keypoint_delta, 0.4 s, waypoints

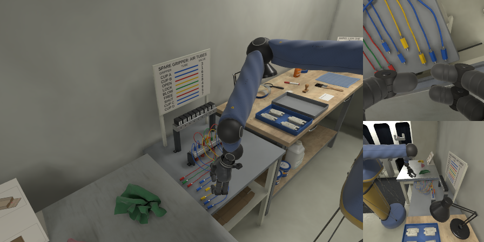R 99 791 667, -22 95 21, 12 24 -96, 14, tips 0 -19 158, 15 18 160, -15 18 160. Base. Camera 941, -4 54 84, 100 7 0

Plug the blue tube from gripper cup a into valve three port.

R465609481518504503540506500t500500500i500500500m500500500 B500500500
